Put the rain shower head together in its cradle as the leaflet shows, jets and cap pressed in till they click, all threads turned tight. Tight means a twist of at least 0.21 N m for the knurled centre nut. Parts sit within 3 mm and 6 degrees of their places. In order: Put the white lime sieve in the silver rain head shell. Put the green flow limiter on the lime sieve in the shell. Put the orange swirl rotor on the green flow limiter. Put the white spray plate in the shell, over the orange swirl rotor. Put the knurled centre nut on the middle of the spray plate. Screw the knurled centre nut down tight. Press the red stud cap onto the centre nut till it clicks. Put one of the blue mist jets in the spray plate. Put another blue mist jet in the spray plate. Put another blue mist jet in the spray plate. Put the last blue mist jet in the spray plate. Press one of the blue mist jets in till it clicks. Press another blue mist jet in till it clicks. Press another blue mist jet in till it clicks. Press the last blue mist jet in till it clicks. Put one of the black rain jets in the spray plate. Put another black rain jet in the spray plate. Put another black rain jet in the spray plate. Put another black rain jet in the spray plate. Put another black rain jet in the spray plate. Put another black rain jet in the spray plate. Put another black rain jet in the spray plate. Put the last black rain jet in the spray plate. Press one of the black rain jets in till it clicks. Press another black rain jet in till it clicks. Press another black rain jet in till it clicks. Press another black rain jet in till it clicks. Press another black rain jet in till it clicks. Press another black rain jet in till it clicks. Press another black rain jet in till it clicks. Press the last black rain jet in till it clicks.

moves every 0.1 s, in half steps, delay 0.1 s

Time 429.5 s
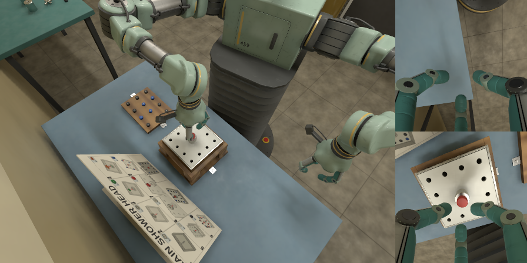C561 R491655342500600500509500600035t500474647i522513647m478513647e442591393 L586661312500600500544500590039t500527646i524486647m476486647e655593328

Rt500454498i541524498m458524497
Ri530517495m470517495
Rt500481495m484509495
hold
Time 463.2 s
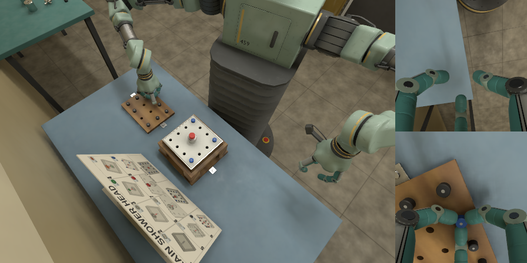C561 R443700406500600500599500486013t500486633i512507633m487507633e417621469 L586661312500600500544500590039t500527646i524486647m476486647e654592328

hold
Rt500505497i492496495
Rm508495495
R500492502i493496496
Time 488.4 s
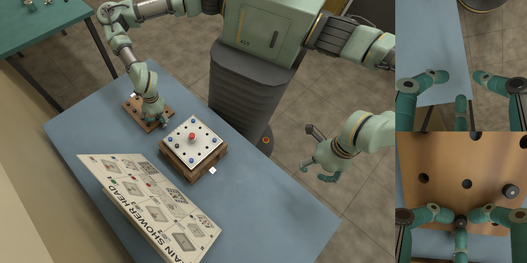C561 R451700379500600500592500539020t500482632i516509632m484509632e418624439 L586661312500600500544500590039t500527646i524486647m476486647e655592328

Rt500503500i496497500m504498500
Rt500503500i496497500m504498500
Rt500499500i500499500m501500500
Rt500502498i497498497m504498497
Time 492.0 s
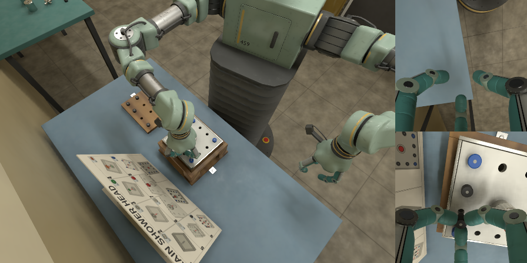C561 R484674330500600500589500545011t500486631i511507631m489506631e444610388 L586661312500600500544500590039t500527646i524486647m476486647e655592328

R499510502498464500500
R501510504498460500500
R501508504498458500500
R501508504500460500500
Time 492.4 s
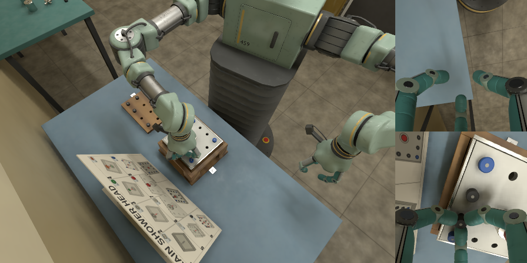C561 R484677329500600500580500560011t500486631i511507631m489506631e444611388 L586661312500600500544500590039t500527646i524486647m476486647e655592328

R499504502500472500500
R499500502
Ri494495496m507496496
hold
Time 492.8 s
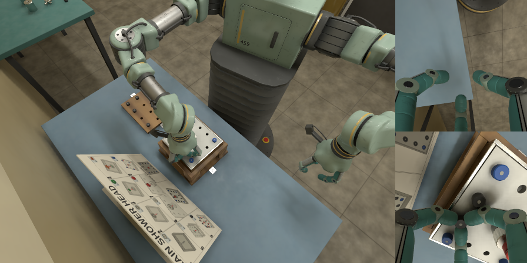C561 R484678329500600500568500574011t500486631i511507631m489506631e444610387 L586661312500600500544500590039t500527646i524486647m476486647e655592328

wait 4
R499496504
hold
hold
hold
Rt500504498i495497497m505496497
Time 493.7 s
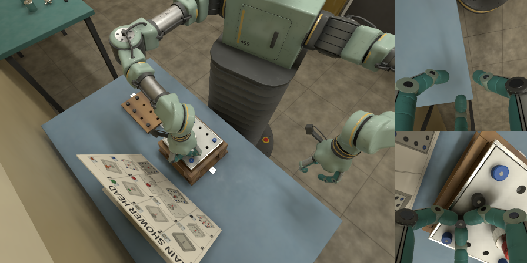C561 R484678330500600500567500574011t500486631i512506632m489506632e444610388 L586661312500600500544500590039t500527646i524486647m476486647e655592328

Rt500501499i498499499m502499499
Rt500499500i501500500m499500500
Rt500498500i502501500m498501500
Rt500497500i503501500m497502500
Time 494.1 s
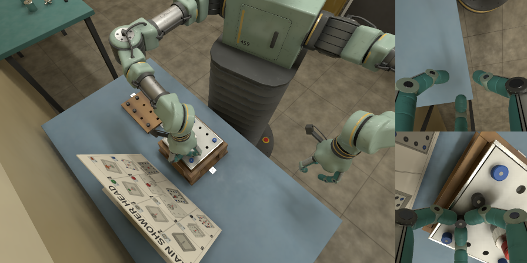C561 R484678330500600500567500574013t500485632i512507632m488507632e444610388 L586661312500600500544500590039t500527646i524486647m476486647e655592328

Rt500496500i504502500m497502500
Rt500496500i504503500m496503500
hold
hold
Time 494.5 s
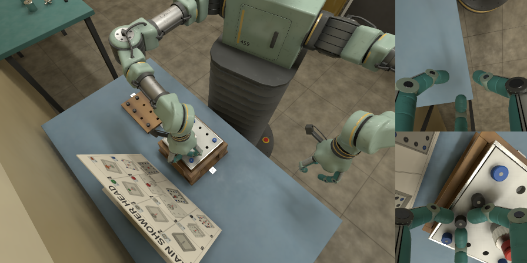C561 R484678330500600500568500574022t500480632i517509632m484509632e444610388 L586661312500600500544500590039t500527646i524486647m476486647e655592328

Rt500499501
R499496502i501500501
R497482505
R491466512500504500500
R465456537500518500500
R437458566500536500500
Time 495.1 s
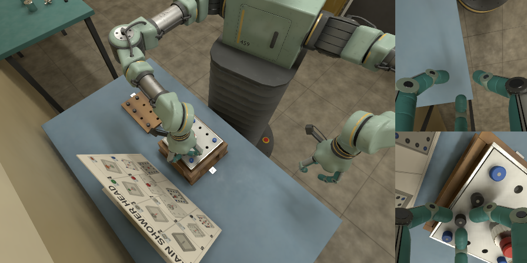C561 R484677330500600500568500574025t500479633i518510633m482510632e443609388 L586661312500600500544500590039t500527646i524486647m476486647e655592328

R409470593500552500500
R393484607500562498500
R385502615501566498500
R387518614502566500500
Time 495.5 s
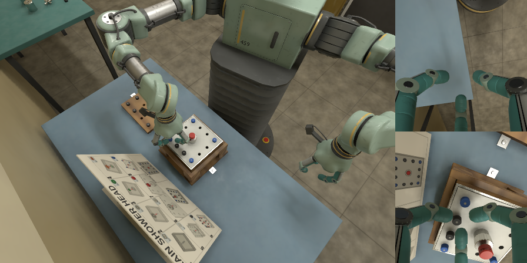C561 R471671342500600499584501554025t500479633i518510633m482510632e432606402 L586661312500600500544500590039t500527646i524486647m476486647e655592328

R390538612502564500500
R397560604500560500500
R412584590500552500500
R432602571500540502500
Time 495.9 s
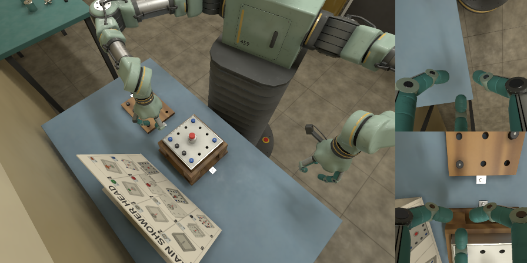C561 R454675359501600500597500523025t500479633i518510633m482510632e420611424 L586661312500600500544500590039t500527646i524486647m476486647e655592328

R457602545502526501500
R477590526
R492568510
R499550504
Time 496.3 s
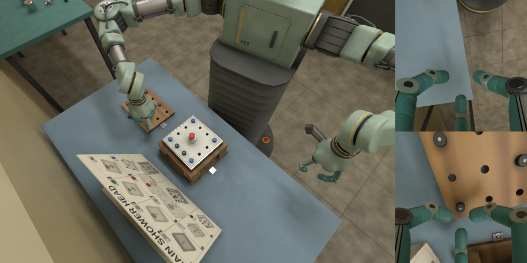C561 R443693370500600500600500500025t500479633i518510633m482510632e418621435 L586661312500600500544500590039t500527646i524486647m476486647e655592328

R502528501498500500500
R500512502
R500502502
hold
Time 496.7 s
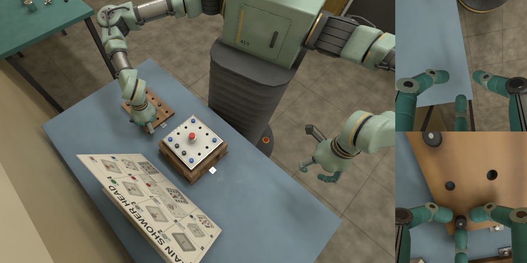C561 R442700370500600500600500500025t500479633i518510633m482510632e418625435 L586661312500600500544500590039t500527646i524486647m476486647e655592328

hold
Ri500501500
Rt500505500i496498500m503498500
Rm504498500
Rt500505500i496498500m504498500
Rt500504500i496498500m504498500
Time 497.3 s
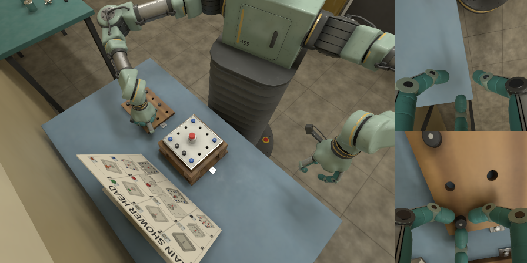C561 R442700371500600500600500500020t500482633i516509633m484509632e418625435 L586661312500600500544500590039t500527646i524486647m476486647e655592328

Rt500504500i496498500m504498500
Rt500504500i496498500m504497500
Rt500500499i499499499m501499499
Rt500502497i496497496m504497496
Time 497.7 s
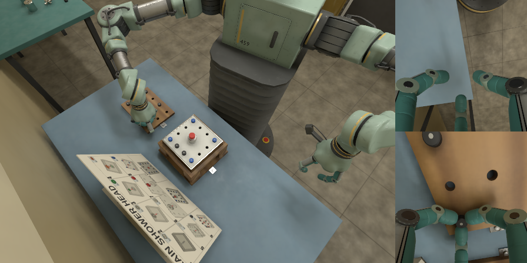C561 R442700370500600500600500500012t500486633i513507633m488508633e418625435 L586661312500600500544500590039t500527646i524486647m476486647e655592328

Rt500505496i492496494m507495494
Rt500506496i492495494m508495494
Ri492496495
hold
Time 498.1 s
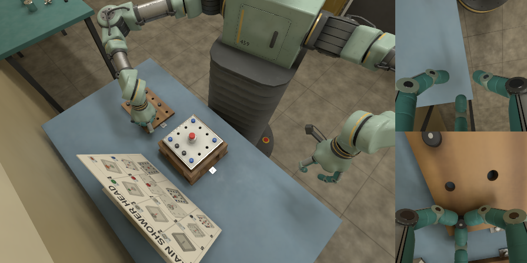C561 R442700371500600500600500500011t500486632i511506631m488507631e418625435 L586661312500600500544500590039t500527646i524486647m476486647e655592328

R500496502
R500488502
R500478502
R500464502
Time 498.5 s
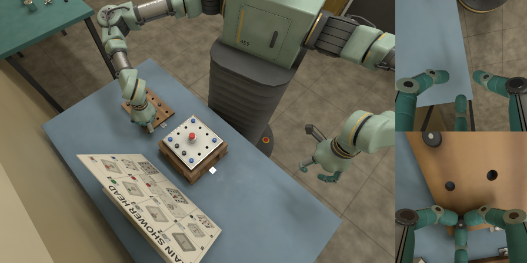C561 R442699371500600500600500500011t500486631i511507631m488507631e418625435 L586661312500600500544500590039t500527646i524486647m476486647e655592328

R506448499
R523426484
R546408469
R574400446
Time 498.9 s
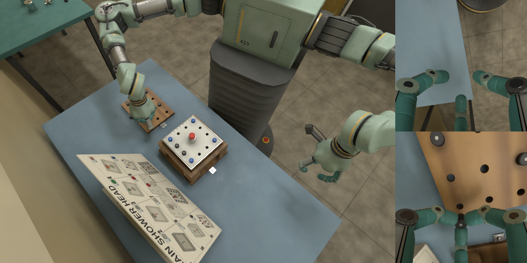C561 R444690369500600499600500500011t500486631i511507631m488507631e418621435 L586661312500600500544500590039t500527646i524486647m476486647e655592328

R595400433
R609406421
R616414416
R621426412
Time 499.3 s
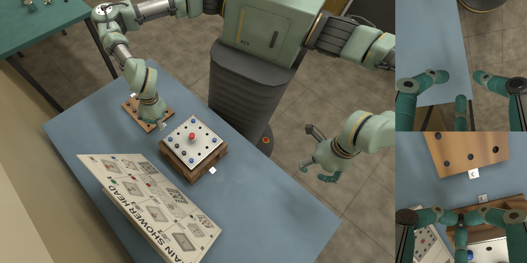C561 R460674358500600500600500500011t500486631i511507631m488507631e422613421 L586661312500600500544500590039t500527646i524486647m476486647e655592328

R627436411
R629452409
R628466407500500498500
R616496418
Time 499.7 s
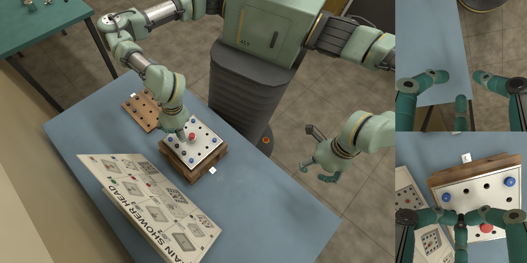C561 R478665344500600500600500500011t500486631i511507631m488507631e434607399 L586661312500600500544500590039t500527646i524486647m476486647e655592328

R597522432
R564540456
R534542478
R511528493
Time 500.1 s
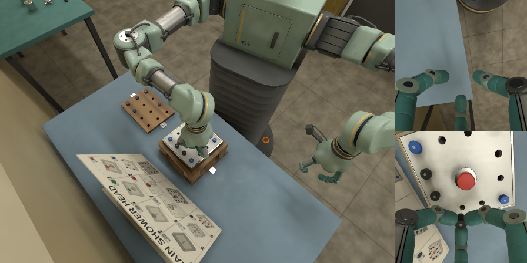C561 R496668330500600501600500500011t500486631i511507631m488507631e448609384 L587661312500600500544500590039t500527646i524486647m476486647e655592328

R502514500
hold
hold
hold
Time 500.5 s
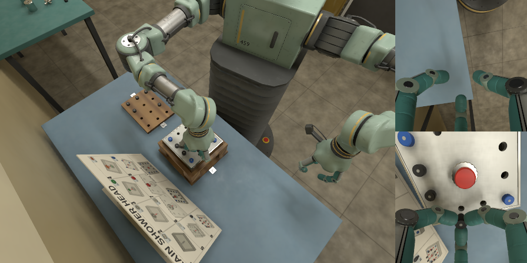C561 R497671330500600500600500500011t500486631i511507631m488507631e450612382 L586661312500600500544500590039t500527646i524486647m476486647e654592328

R501506504
R499516504i494495496
R499524504
R499524504500502500500
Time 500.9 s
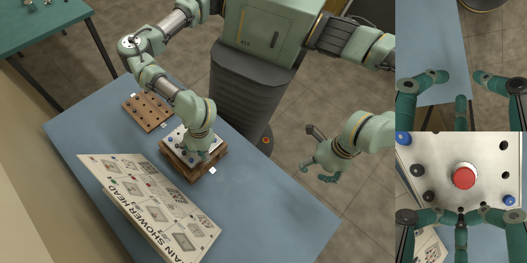C561 R497672330500600500600500500011t500486631i512506631m488507631e450612382 L587661312500600500544500590039t500527646i524486647m476486647e655592328

R499518504500514500500
R499514502500526500500
R499510502500536500500
R500510502500540500500
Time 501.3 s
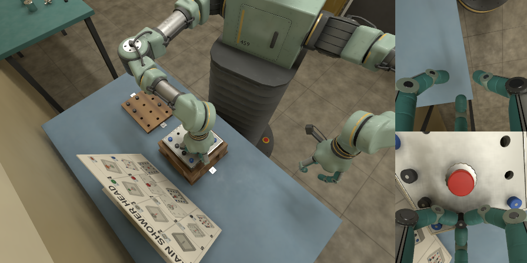C561 R497676330500600500600500491011t500486631i512506632m488507631e450615383 L586661312500600500544500590039t500527646i524486647m476486647e655592328

R501508504500542500500
R499508504500540500500
R499504504500528500500
hold
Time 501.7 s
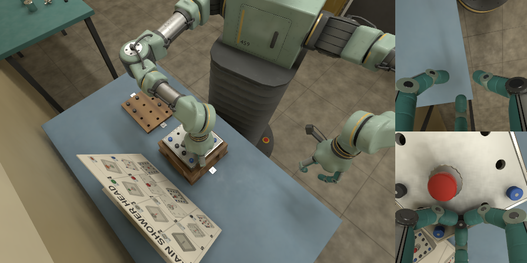C561 R497678330500600500595500468011t500486631i512506632m489507631e450618383 L586661312500600500544500590039t500527646i524486647m476486647e655592328

hold
Ri493497495m507495495
hold
hold
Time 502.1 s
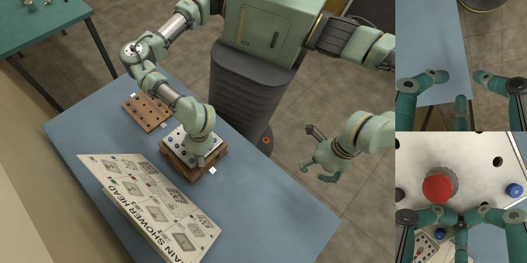C561 R497678330500600500593500464011t500486631i512506631m488507631e450619383 L586661312500600500544500590039t500527646i524486647m476486647e655592328

Rt500503499i496498498m504497498
Rt500499500i500499500m501500500
Rt500498500i502500500m499501500
Rt500497500i503501500m498501500
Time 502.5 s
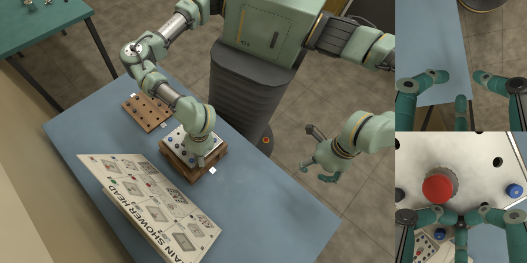C561 R497678330500600500593500464013t500485632i512507632m487508632e450619383 L586661312500600500544500590039t500527646i524486647m476486647e655592328

Rt500496499i503502499m497502499
Rt500496500i504503500m496502500
Rt500496501m496502500
Ri503502501
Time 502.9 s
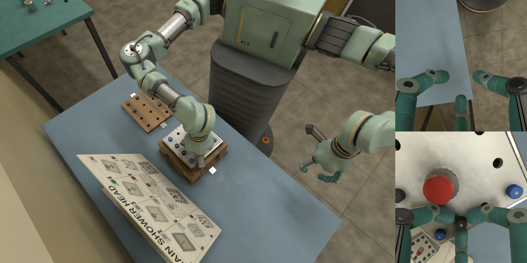C561 R497678330500600500593500464021t500481631i516509631m484510632e450619383 L586661312500600500544500590039t500527646i524486647m476486647e655592328

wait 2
R500488502
R499470504
R493444512m500500501
R482420529500498500500
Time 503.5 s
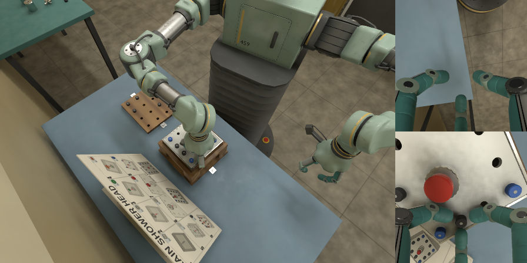C561 R497677330500600500593500464025t500479633i518510632m482511632e450618383 L586661312500600500544500590039t500527646i524486647m476486647e655592328

R462418558500494500500
R439436592500488500500
R421468619500484500500
R411498631500482500500
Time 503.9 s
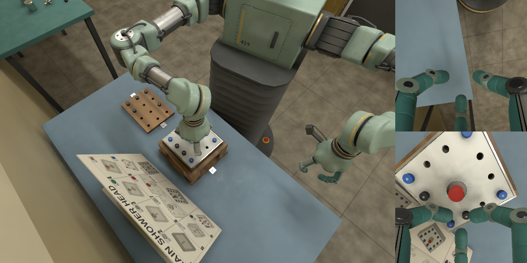C561 R494666335500600500594500466026t500479633i518510632m482511633e443610388 L587661312500600500544500590039t500527646i524486647m476486647e655592328

R410522634500482500500
R411540631500482500500
R413552629502484501500
R416560626502484501500
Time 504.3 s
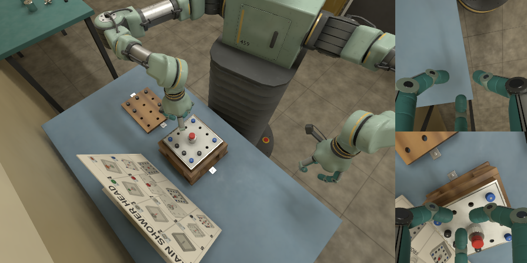C561 R477667359500600499597499477026t500479633i518510632m482511633e427611409 L586661312500600500544500590039t500527646i524486647m476486647e655592328

R418568624502484501500
R419574621500484500500
R422580615500484500500
R430584606500486500500
